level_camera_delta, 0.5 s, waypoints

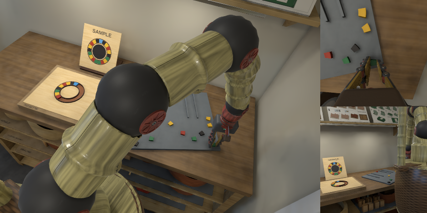R 352 852 518, 0 100 0, 99 0 -15, 21. Base. Camera 1768, 9 76 64, 99 -11 0

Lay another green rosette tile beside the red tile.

R491479503500498500496
